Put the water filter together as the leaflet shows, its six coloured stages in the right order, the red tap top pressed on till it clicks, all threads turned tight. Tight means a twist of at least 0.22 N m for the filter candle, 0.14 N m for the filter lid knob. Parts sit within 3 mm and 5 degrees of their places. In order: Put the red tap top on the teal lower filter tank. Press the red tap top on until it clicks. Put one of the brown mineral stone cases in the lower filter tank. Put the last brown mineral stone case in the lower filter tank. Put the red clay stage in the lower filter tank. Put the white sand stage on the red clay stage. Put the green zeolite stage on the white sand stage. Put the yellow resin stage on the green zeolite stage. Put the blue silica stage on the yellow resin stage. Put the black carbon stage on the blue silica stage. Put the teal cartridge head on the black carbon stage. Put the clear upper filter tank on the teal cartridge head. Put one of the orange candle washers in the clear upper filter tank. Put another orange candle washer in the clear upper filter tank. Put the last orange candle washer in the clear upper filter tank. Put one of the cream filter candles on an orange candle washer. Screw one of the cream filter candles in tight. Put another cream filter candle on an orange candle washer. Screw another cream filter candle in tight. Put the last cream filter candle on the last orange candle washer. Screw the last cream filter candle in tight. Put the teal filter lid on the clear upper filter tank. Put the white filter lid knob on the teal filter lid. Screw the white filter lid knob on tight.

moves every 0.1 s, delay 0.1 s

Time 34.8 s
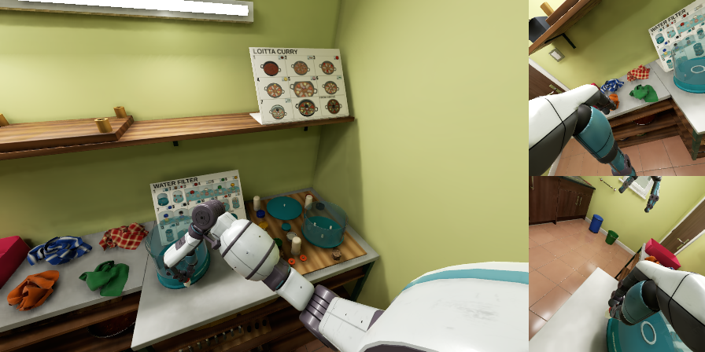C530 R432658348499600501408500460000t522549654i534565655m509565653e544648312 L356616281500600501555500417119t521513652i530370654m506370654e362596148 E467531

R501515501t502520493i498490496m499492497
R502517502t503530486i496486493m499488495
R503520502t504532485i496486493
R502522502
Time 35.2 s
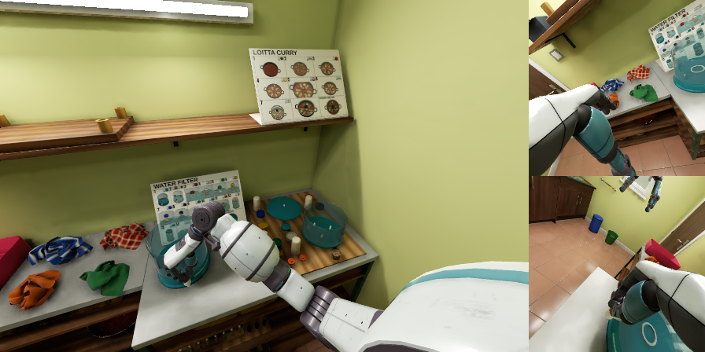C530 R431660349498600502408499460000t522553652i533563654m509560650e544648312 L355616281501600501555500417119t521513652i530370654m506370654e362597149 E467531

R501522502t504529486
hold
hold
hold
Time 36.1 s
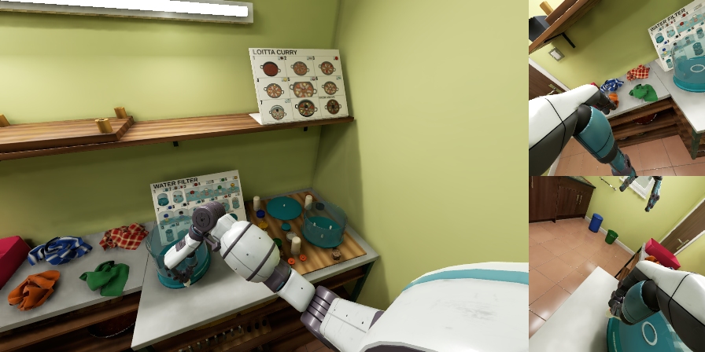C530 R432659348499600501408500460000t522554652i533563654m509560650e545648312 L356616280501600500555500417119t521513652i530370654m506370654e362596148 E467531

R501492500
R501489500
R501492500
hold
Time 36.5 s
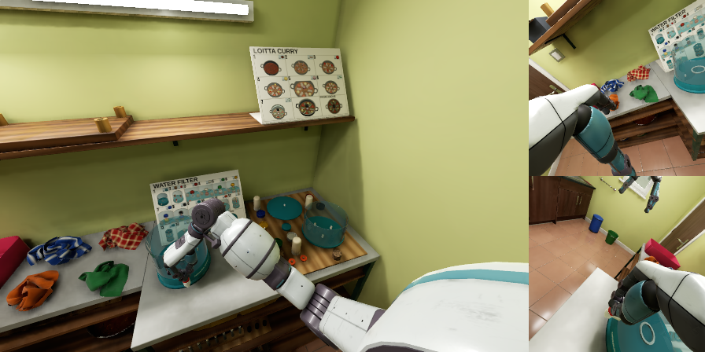C531 R433656348500600501408500460000t522553652i533563654m510561651e544647313 L356615281500600501555500417119t521513652i530370654m506370654e362596148 E467531

hold
hold
R500502499
Rt503526488i497487494m498492496
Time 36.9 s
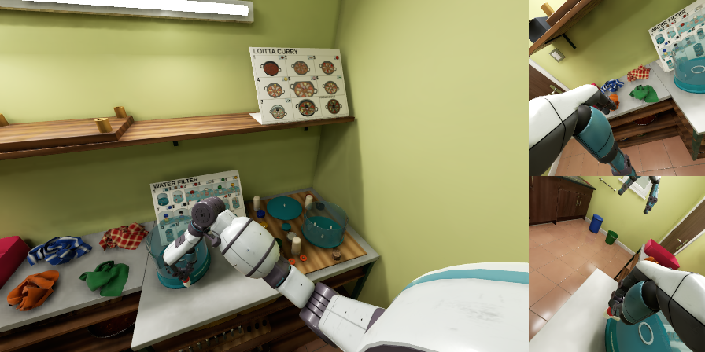C531 R433655348500600501408500460000t522553652i533563654m510561651e544647313 L356616281500600501555500417119t521513652i530370654m506370654e362596148 E467531

Rt502519491i498491496m498496498
Rt501511495i499494498m498499500
Rt500504498i500498500m499503502
R500503500t499497500i501502501m500506504
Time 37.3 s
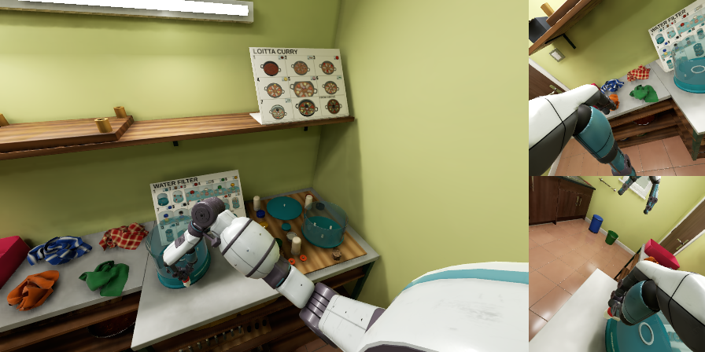C531 R433656348500600501408500460000t522553652i534563654m508561651e544647313 L356616281500600501555500417119t521513652i530370654m506370654e362596148 E467531

Rm500506503e498502496
Ri500501500m500504502
R500501499t501505498i499497499m500498499
Rt502518493i497491496m499491495
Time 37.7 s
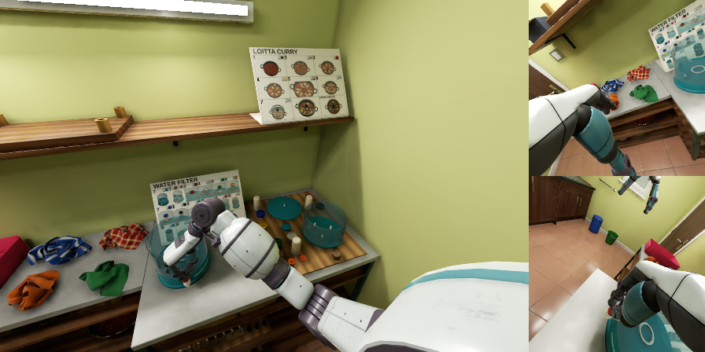C531 R433656348500600500408500460000t521551651i534564655m508566654e543647312 L356616281500600501555500417119t521513652i530370654m506370654e362596148 E467531

Rt502514495i498494497m500494496
Rt501498500i501506500m500506500
Rt500481502i501515501m500514501
Rt500475502i501520501m501520502
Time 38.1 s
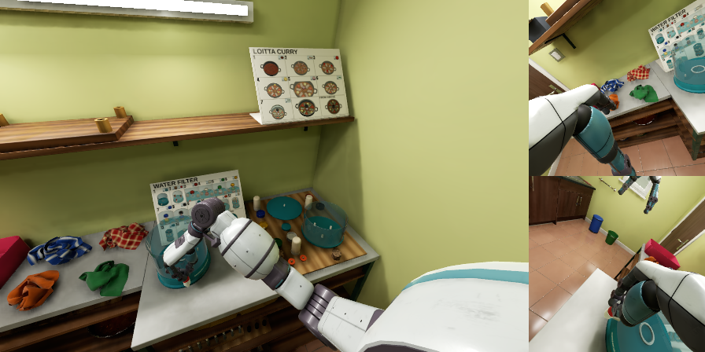C531 R433656348500600500408500460000t522550651i535569654m507570653e543647312 L356616281500600501555500417119t521513652i530370654m506370654e362596148 E467531

Rt499480502i500517501m501516502
Ri499509500
hold
hold
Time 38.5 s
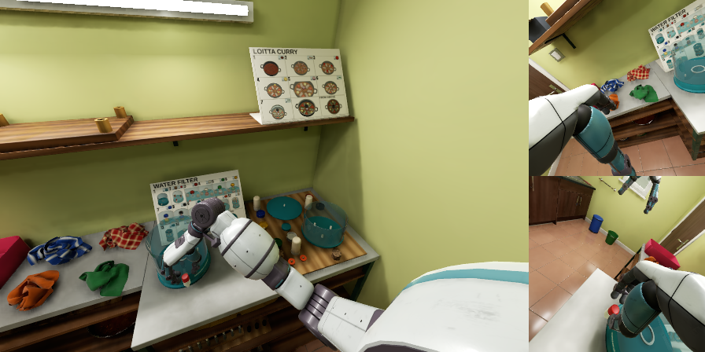C531 R433656348500600500408500460035t521531653i534586655m508586655e543647312 L356616281500600501555500417119t521513652i530370654m506370654e362596148 E467531

hold
Rt501501501i500499500m501499500
R500503500
R500507500
R499510499
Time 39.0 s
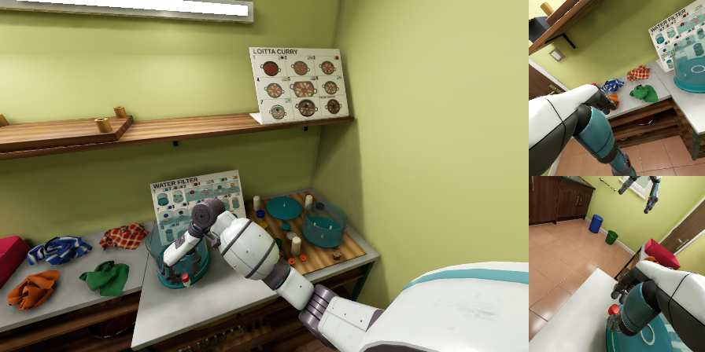C531 R433657348500600500408500460033t522531654i534585655m509585655e544648312 L356616281500600501555500417119t521513652i530370654m506370654e362596148 E467531

R499511499
R499511500
R499510500
R500507500
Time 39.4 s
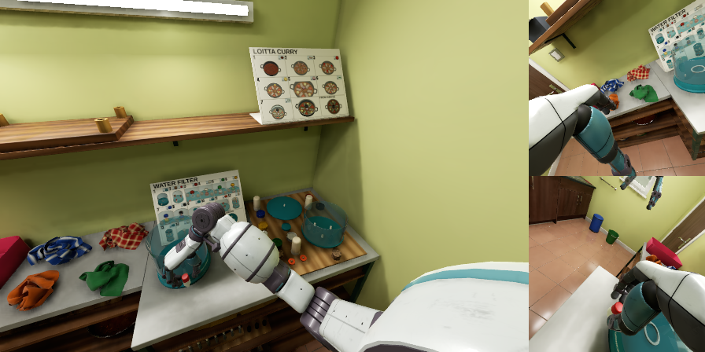C531 R432662348500600500408500460033t522531654i534585655m509585655e544648311 L356616281500600501555500417119t521513652i530370654m506370654e362596148 E467531

R500503500
R500501500
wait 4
R500499500
hold
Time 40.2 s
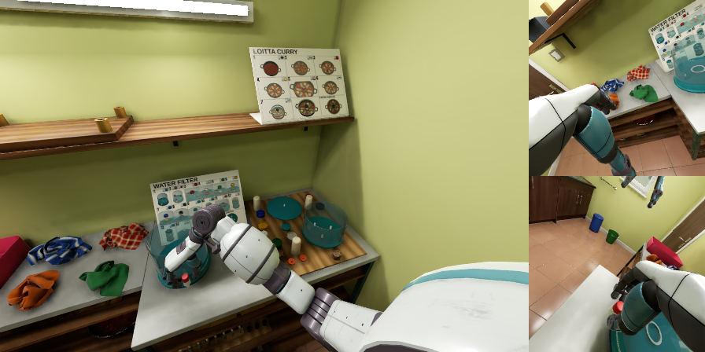C531 R432663348500600500408500460033t522531654i534585655m509585655e545649310 L356616281500600501555500417119t521513652i530370654m506370654e362596148 E467531

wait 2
Rt500505500i500495500m500496500
Rt500506500i500494500m500494500
Rt500506500i500494500m500498500
Rt500506499i500494499m500500499
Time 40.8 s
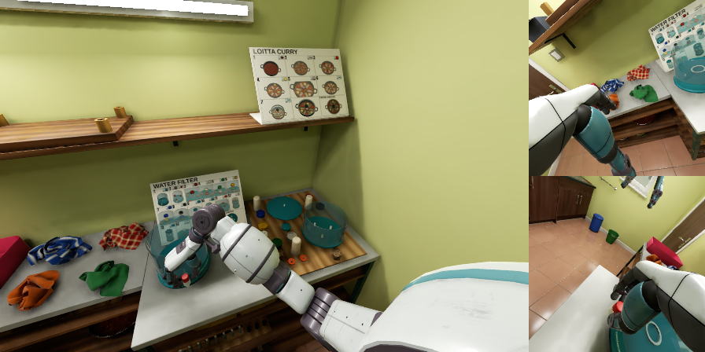C531 R432663348500600500408500460025t522536654i534580655m510582655e544648310 L356616281500600501555500417119t521513652i530370654m506370654e362596148 E467531

Rt500505500i500494500
Rt500505500i500494500
Ri500495500
Rt499505500i500494500
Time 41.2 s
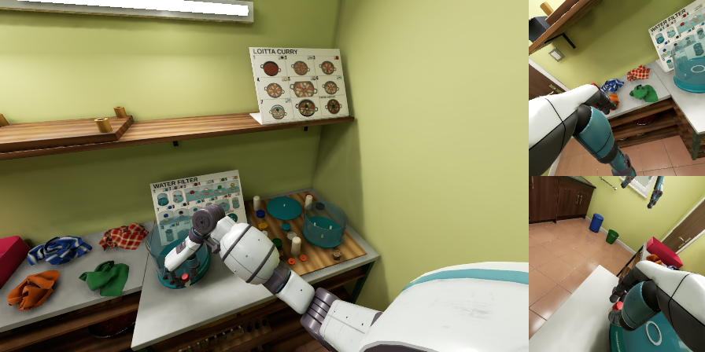C531 R432663348500600500408500460016t522542654i534573655m510584655e545648310 L356616281501600501555500417119t521513652i530370654m506370654e362596148 E467531

Rt499505500i500494500
Rt499500500i499494500
Rt501507498i499497499m499496499
Rt502519493i498493497m499490497
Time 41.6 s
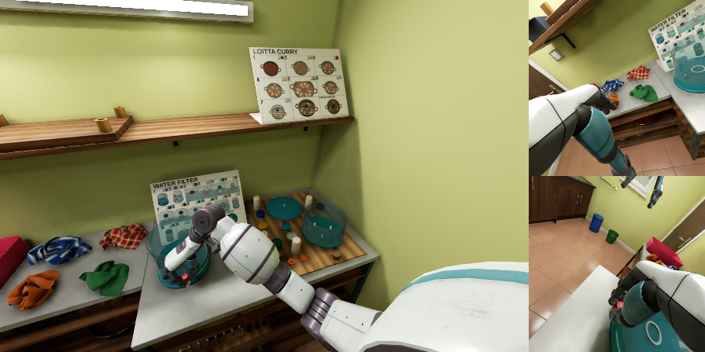C531 R432663348500600500408500460011t521544654i534567655m510584655e545648311 L356616281500600501555500417119t521513652i530370654m506370654e362596148 E467531

Rt503529488i497489494m499485494
Rt502525490i498491496m499487495
R499499501t503527488i498492496m499484494
R499497501t503530487m499482493
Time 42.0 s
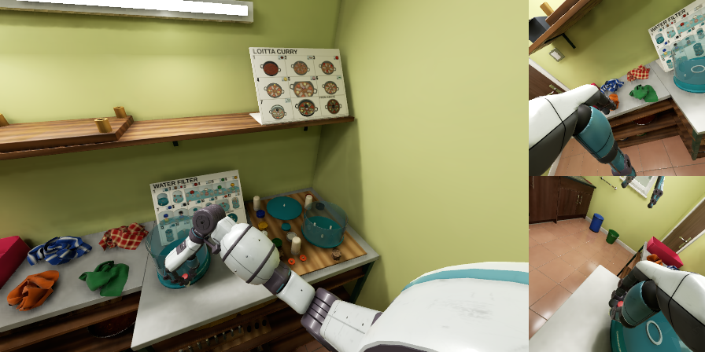C531 R432663348500600500408500460004t522548652i532561652m509583654e545649310 L356616281500600501555500417119t521513652i530370654m506370654e362596148 E467531

R499496501
R499496501t502528488i498491496
R499496501i498490496
hold
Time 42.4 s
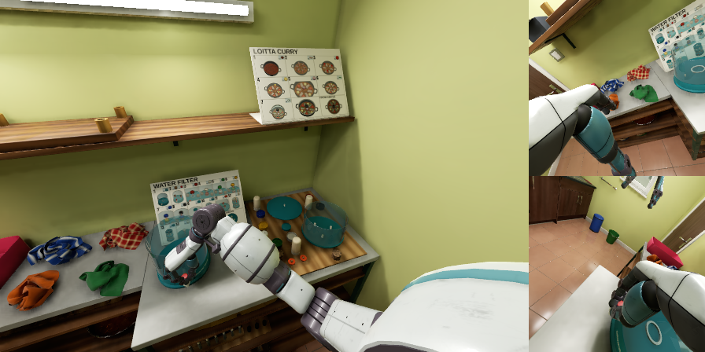C531 R432662348500600500408500460003t522549652i532561652m508584655e545648311 L356616281500600501555500417119t521513652i530370654m506370654e362596148 E467531

hold
hold
hold
Rt501529487m500480492
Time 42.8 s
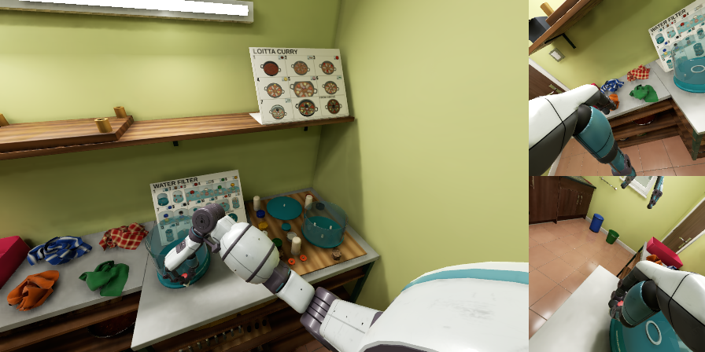C531 R432662348500600500408500460003t522548652i533560652m509584655e545648311 L356616281500600501555500417119t521513652i530370654m506370654e362596148 E467531

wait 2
R500501500t500515495i499496498m499490497
R500503500500499500500t501500500i500501500m499500500
R500502500t500499500
Ri500501500m500501499
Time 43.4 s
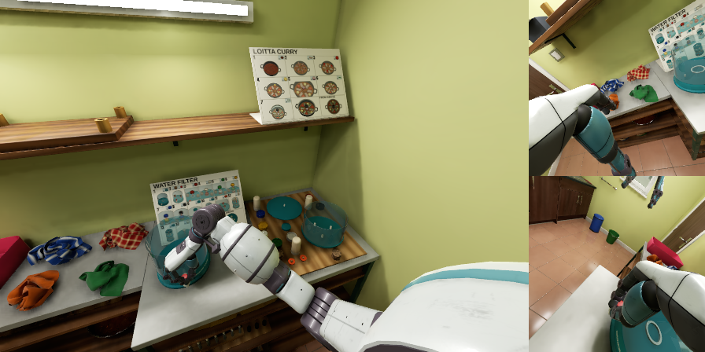C530 R432663348500600500409500459005t523547653i533561652m509585655e544648311 L356616281500600501555500417119t521513652i530370654m506370654e362596148 E467531

Rt500500499i500501500
Rt500500499i500502500m500501499
R500497501t500496500i501507501m500504500
R501493501500501500500t499490501i501517502m500508500
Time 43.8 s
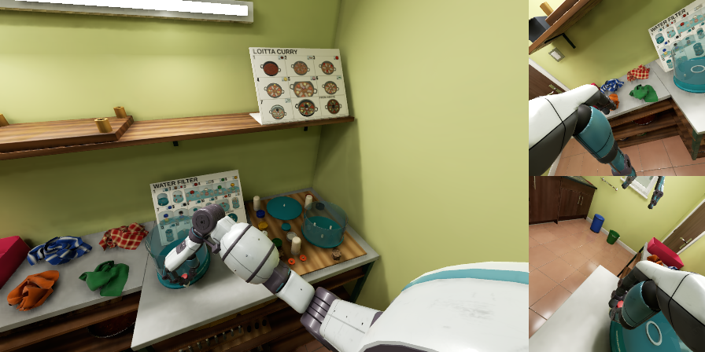C531 R432662348500600500409500459010t522545652i533563652m509587655e544648311 L356616281501600500555500417119t521513652i530370654m506370654e362596148 E467531

R503486502t499486501i501525502m500511500
R508482504501501500500t499485501i499524501m500510500
R519482508501502500500t500487500i499520500m500509500
R532487512501504501500i500508501m500504500e523501500
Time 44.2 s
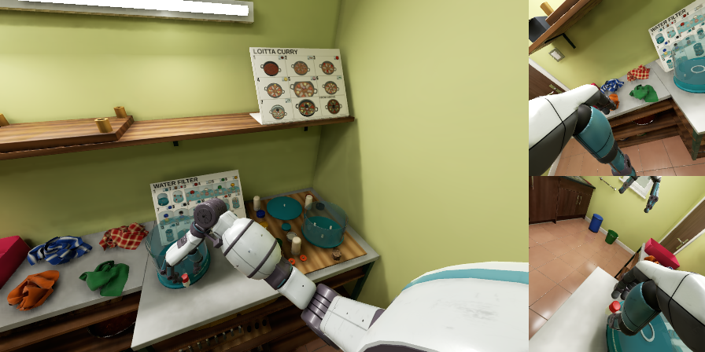C531 R436655350500600501408500461047t521528654i533591654m509600655e547647313 L356616281501600501555500417119t521513652i530370654m506370654e362596148 E467531

R546493518502507501500i501501501m500501500e536503495
R556500522503509501500t500498500m500498500e547503491
R561505524504510501500i500498500m500497500e553502487
R562510523504511501500e553501482
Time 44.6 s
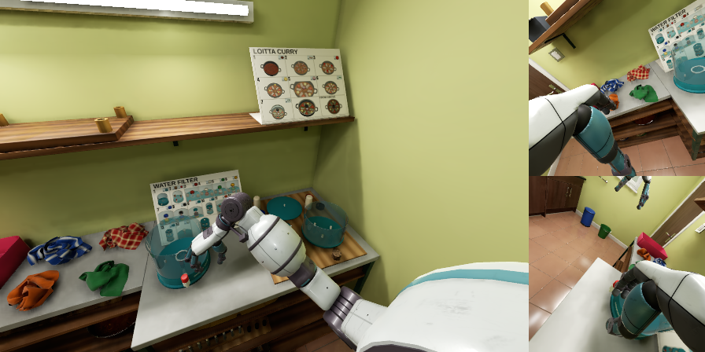C531 R459654359498600506404500473052t522524653i534592655m509600655e566648309 L356616281501600501555500417119t521513652i530370654m506370654e362596148 E467531

R560512523504512500500m500497500e551500479
R559513524505512500500m500497500e548499478
R559515524505512500500m500497500e545498476
R559516524505512500500m501497500e542497475
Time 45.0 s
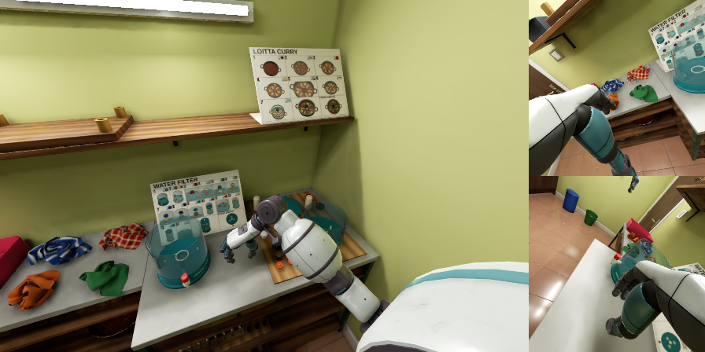C531 R486660370498599513400499491050t521524653i534592655m509596655e588648299 L356616281501600501555500417119t521513652i530370654m506370654e362596148 E467531

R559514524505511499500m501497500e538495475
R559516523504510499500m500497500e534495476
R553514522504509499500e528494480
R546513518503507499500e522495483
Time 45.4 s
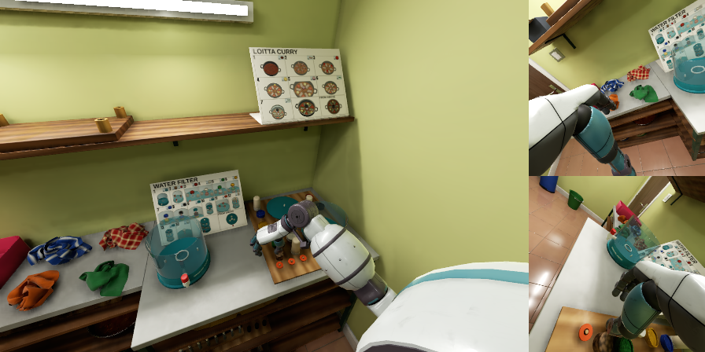C531 R511667381501598519400499507048t521524653i534592655m509593655e603646289 L356616281501600501555500417119t521513652i530370654m506370654e362596148 E467531

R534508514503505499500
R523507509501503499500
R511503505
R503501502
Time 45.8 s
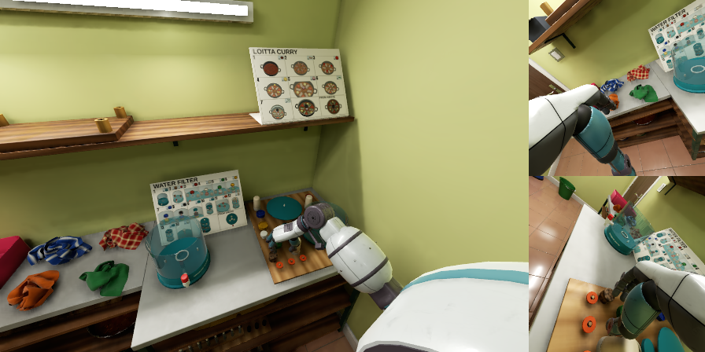C531 R522669386502598521401500511048t521524653i534592655m509592655e608644286 L356616281501600501555500417119t521513652i530370654m506370654e362596148 E467531

hold
hold
hold
R492500497501503500500
R484500494501506500500
